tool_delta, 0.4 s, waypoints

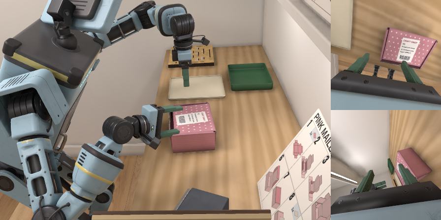R -13 583 989, 80 24 55, -20 97 -13, 70. L 30 569 1276, 0 100 0, 1 0 -100, 90. Base. Camera 764, -4 48 88, 100 8 0

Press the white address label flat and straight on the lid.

R500500500500500500500 L497481486500500500500 B500500500
